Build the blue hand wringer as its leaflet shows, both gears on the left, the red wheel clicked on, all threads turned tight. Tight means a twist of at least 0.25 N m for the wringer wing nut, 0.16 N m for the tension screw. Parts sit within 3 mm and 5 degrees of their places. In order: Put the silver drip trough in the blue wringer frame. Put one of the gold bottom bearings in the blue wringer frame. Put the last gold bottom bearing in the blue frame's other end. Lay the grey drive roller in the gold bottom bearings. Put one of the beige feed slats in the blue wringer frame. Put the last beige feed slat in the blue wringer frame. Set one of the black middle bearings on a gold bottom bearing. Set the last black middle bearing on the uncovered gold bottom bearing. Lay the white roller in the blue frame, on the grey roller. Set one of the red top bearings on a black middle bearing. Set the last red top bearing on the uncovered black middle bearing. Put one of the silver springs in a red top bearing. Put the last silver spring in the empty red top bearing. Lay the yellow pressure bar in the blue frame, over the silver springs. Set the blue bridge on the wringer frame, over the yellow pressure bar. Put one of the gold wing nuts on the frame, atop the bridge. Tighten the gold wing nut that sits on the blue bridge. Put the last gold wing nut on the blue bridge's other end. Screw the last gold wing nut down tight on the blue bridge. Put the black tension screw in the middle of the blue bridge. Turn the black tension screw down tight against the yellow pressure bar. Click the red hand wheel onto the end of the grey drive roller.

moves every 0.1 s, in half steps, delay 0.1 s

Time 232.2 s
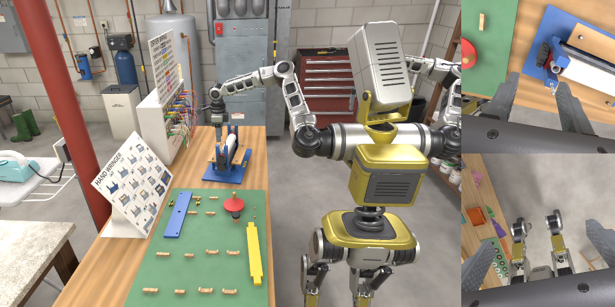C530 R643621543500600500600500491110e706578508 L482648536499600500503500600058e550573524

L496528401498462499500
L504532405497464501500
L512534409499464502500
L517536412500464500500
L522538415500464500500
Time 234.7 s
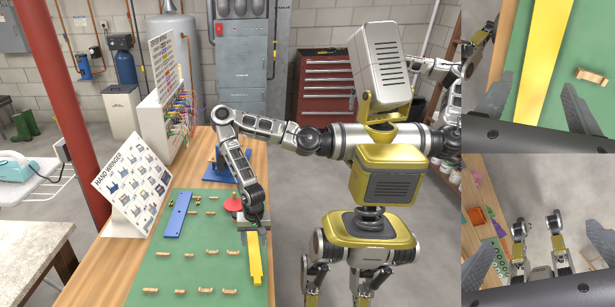C530 R643621543500600500600500491110e706578508 L513697426500600500400500499058e489600480

hold
hold
L502510501
L502522501
L502530501
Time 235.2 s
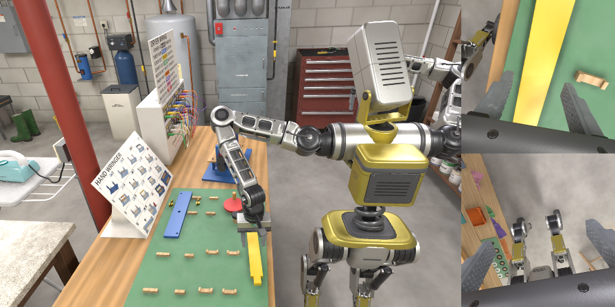C530 R643621543500600500600500491110e706578508 L513698426500600500400500499058e489601479

L502530501
L502524501
L500516500
L498508499
L500504500
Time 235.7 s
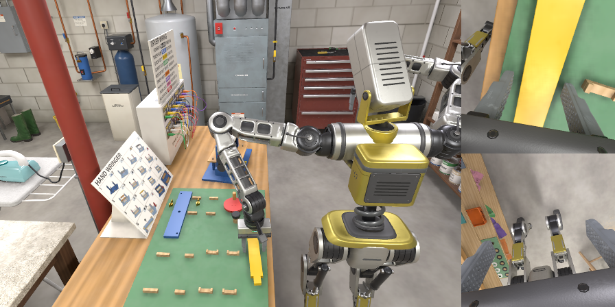C530 R643621543500600500600500491110e706578508 L513705426500600499400500499058e488604477

hold
hold
L500500500501500498470
hold
hold
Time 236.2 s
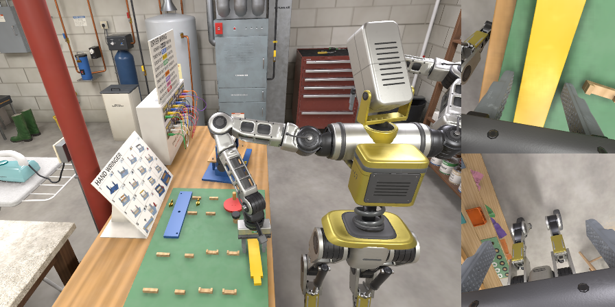C530 R643621543500600500600500491110e706578508 L513705426501600500400500499049e488604477

hold
L500496500
L500484500
L500468500500504500500
L498454504500516500500
L495446509499526502500
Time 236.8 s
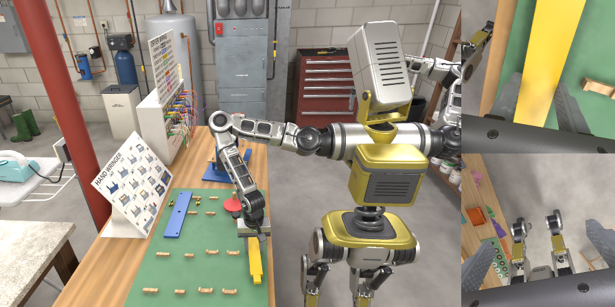C530 R643621543500600500600500491110e706578508 L513701426501600500400501501040e489601480

L489442521500532500500
L483442532500536500500
L479448541500538500500
L476456546500538500500
L475466548500538500500
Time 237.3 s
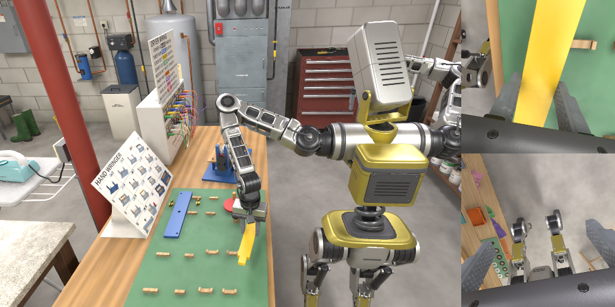C530 R643621543500600500600500491110e706578508 L509686434500600499406500533040e498588494

L476472551500538500500
L474476554500538500500
L472478553500538500500
L472480553502538501500
L473480551502538501500
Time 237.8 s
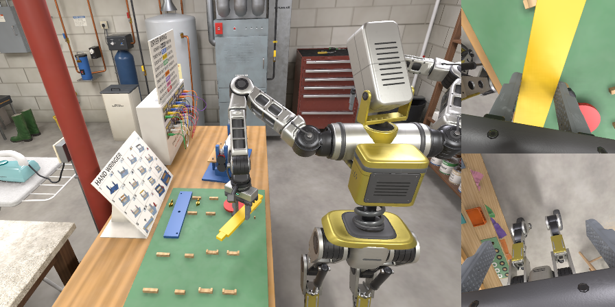C530 R643621543500600500600500491110e706578508 L502680448500600499424501565040e511579506

L474480550500540500500e545476526
L474482550500540500500
L473482551503538499500
L474480550502536501500
L476482551500538500500
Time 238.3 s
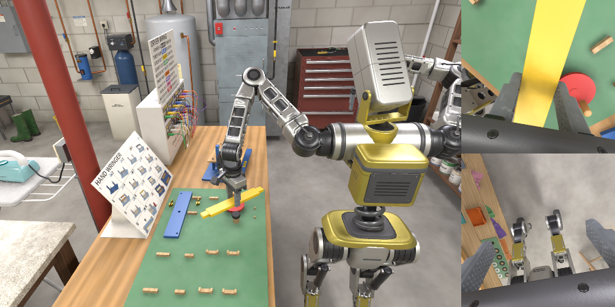C530 R643621543500600500600500491110e706578508 L496675461500600500449500586040e520575512

L474482550500538500500
L475482548500538500500
L475482548502538501500
L475482548502538501500
L475482548500538500500
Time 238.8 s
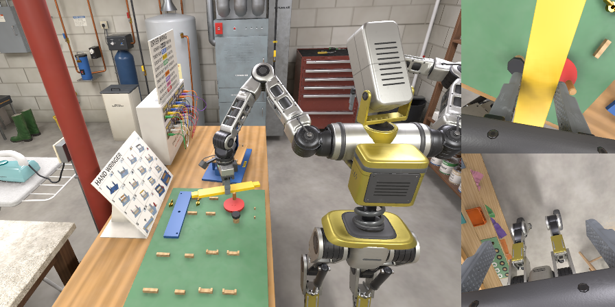C530 R643621543500600500600500491110e706578508 L489671474500600500483500599040e529573516

L477482549500538500500
L476482551502538501500
L477482549502538501500
L475482548500538500500
L477482549500538500500
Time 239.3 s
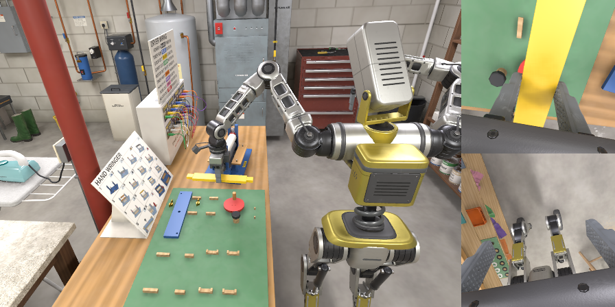C530 R643621543500600500600500491110e706578508 L482666487500600500519500598040e534572518

L480482551500538500500
L482480552502538501500
L484482552502538501500
L486482553500538500500
L487482554500538500500
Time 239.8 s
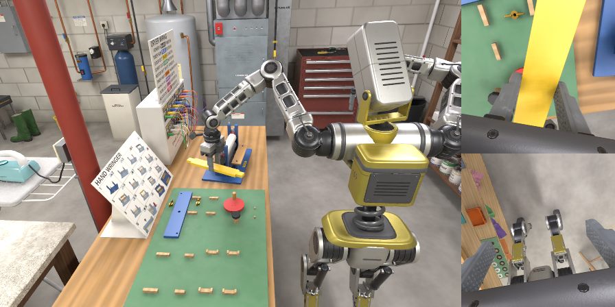C530 R643621543500600500600500491110e706578508 L477662503500600500556500583040e538571520

L491482556500538500500
L494482555502538501500
L498484555502538501500
L502484557500538500500
L505484559500538500500
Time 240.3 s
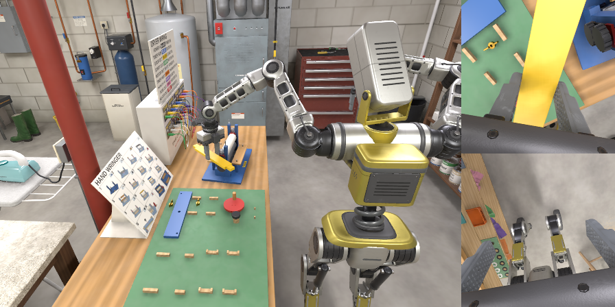C530 R643621543500600500600500491110e706578508 L475658516500600500580500561040e540571520

L507484560500538500500
L510484559501538498500
L514484559501538498500
L518484561502538501500
L522486561502538501500
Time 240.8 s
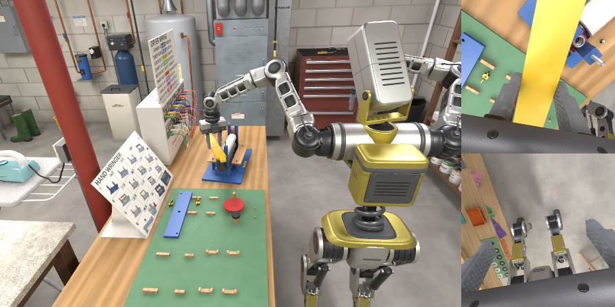C530 R643621543500600500600500491110e706578508 L478654534501600500597499525040e544571522

L525486560500540500500
L528488560500538500500
L530488559500536500500
L532488555500534500500
L528490546503528499500
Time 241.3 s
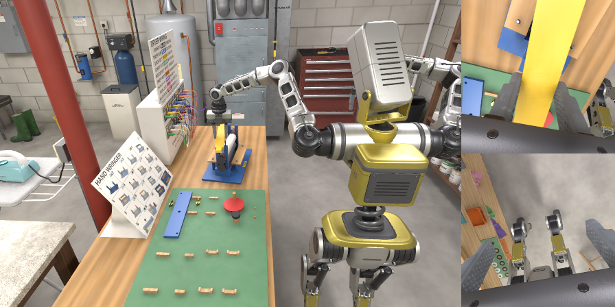C530 R643621543500600500600500491110e706578508 L484651549500600500600500492040e547572523

L520492531503518499500
L509496514500508500500
L503498504
L500498500500500500500
hold
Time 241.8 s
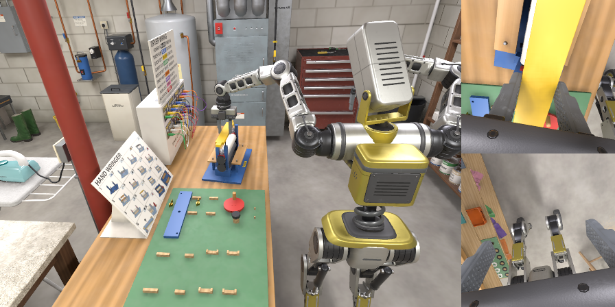C530 R643621543500600500600500491110e706578508 L488650556501600500597499478040e549573524

B502500500
B510500500
B525500500
B538500500
B543500500
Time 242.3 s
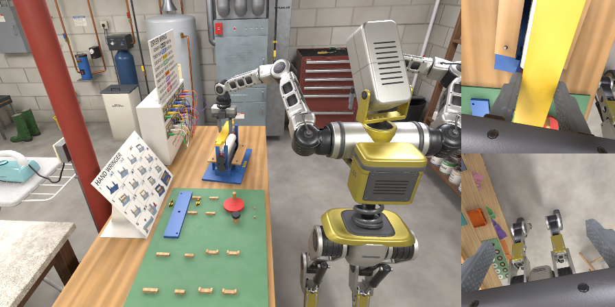C530 R643620546500600500600500491110e706578513 L489650560501600501597499478040e549573528

B538500500
B524500500
hold
hold
hold
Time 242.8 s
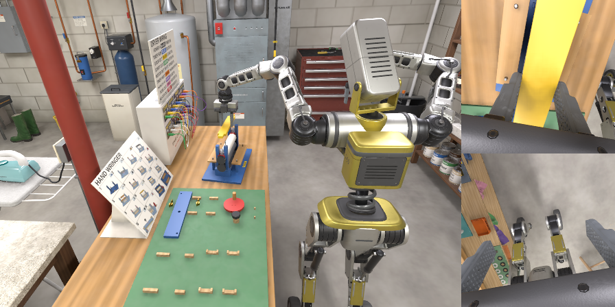C530 R645621564500600500600500491110e707578529 L490650577501600500597499478040e551573544

hold
hold
hold
hold
L503506499
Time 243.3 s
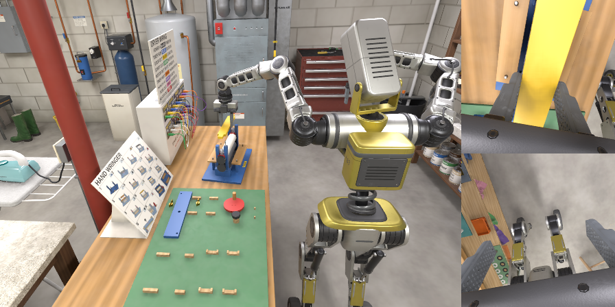C530 R645621563500600500600500491110e707578528 L490650576501600500597499478040e551573544

L504514500
L503524499
L500530500
L500530500
L500522500
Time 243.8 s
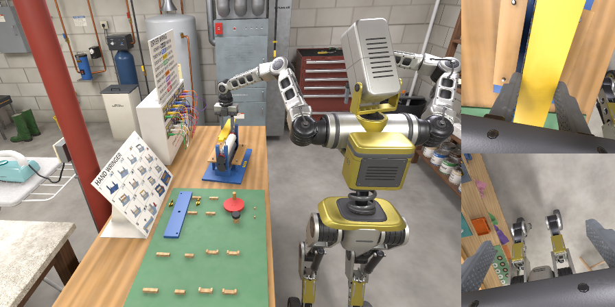C530 R645621563500600500600500491110e707578528 L490655576501600500597499478040e550575545

L501512498
hold
hold
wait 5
L501500498499502502500
L501504498501502503500
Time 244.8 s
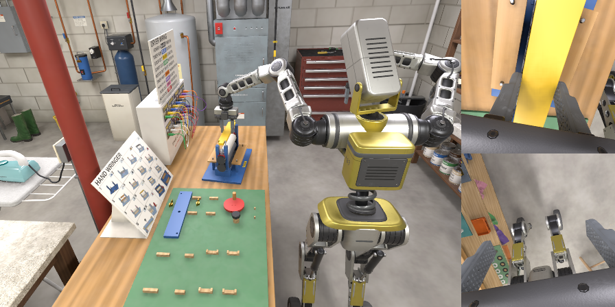C530 R645621563500600500600500491110e707578528 L490659576501600500597500478040e550576546

L501508498501502503500
L500510500
L500510500
L500508500
L500508500
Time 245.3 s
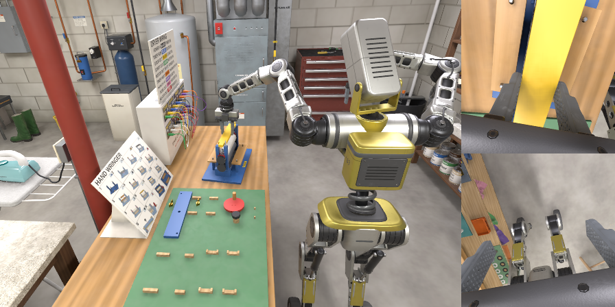C530 R645621563500600500600500491110e707578528 L491661576499600500597501476040e550577546

L500510500
L500510500
L500510500
L503510499
L503508499
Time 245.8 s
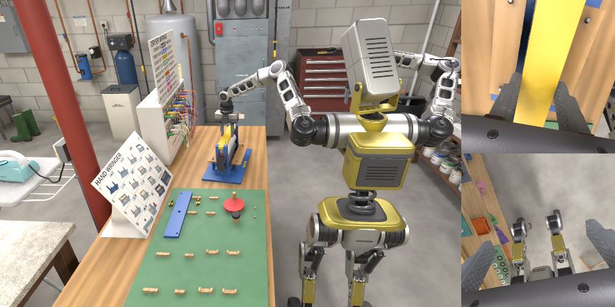C530 R645621563500600500600500491110e707578528 L490665576499600500597501477040e550578547

L502504501
hold
hold
L501498498500502500511
hold
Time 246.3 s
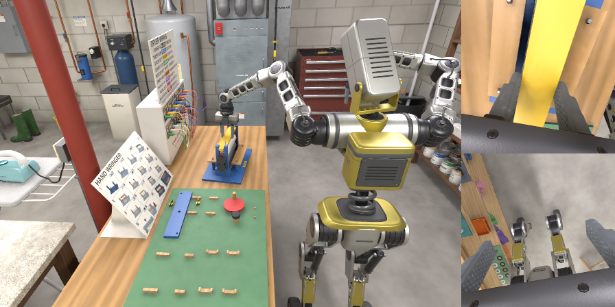C530 R645621563500600500600500491110e707578528 L490666576499600501597501477040e550579547

L500498500
L500488500
L498470499
L493450487500498500500
L486438470
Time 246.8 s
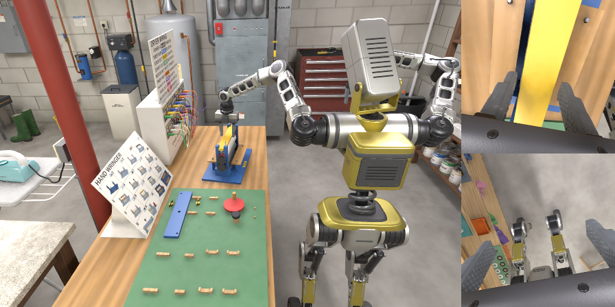C530 R645621563500600500600500491110e707578528 L490662576499600501597501476051e550577547

L474440446500498500500
L463450424500498500525
L456464412500496500500
L453478408
L453494408498496499500
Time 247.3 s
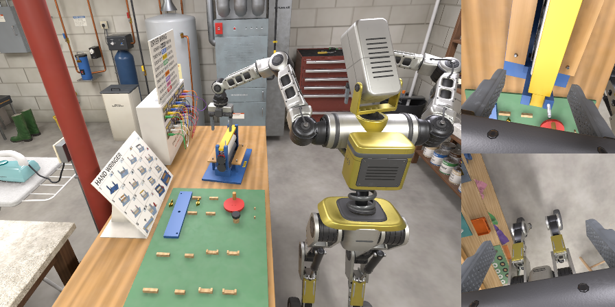C530 R645621563500600500600500491110e707578528 L481648558499600501598502479076e546566537

L452510407
L453524408500496500500
L455534409500496500500
L456540412
L456546416497496501500
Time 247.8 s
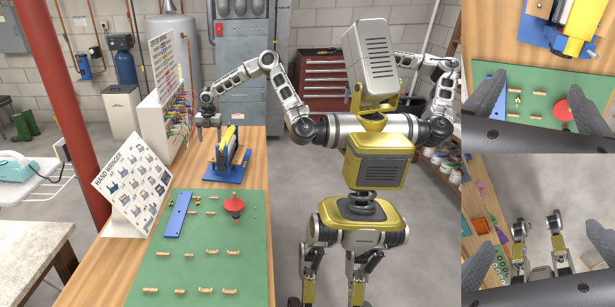C530 R645621563500600500600500491110e707578528 L469653533499600501598501482076e532565529

L457550419
L459554420500496500500
L459556420500496500500
L459558420500496500500
L460558421
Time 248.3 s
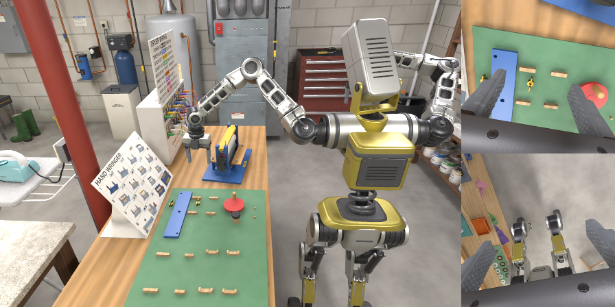C530 R645621563500600500600500491110e707578528 L459666513500600500599500485076e517570522

L460558421499496502500
L460556421499496502500
L459558422500496500500
L459558422
L460558421500496500500
